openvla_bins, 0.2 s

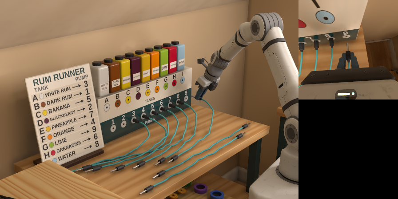R 233 -15 2129, -35 71 62, 71 -23 66, 14. Base. Camera 799, -1 -94 -34

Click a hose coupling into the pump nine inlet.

121 135 138 129 123 126 0 128 128 128
